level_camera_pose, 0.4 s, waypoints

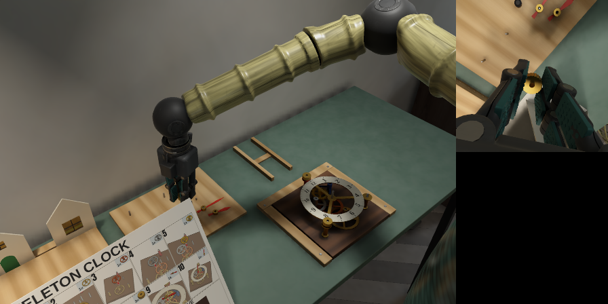R -132 738 726, -1 100 1, 86 1 -51, 20. Base. Camera 918, -2 64 77, 100 3 0
R467684432499600501586501449020 B500500500

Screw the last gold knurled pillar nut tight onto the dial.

R503683441500600500598500481014
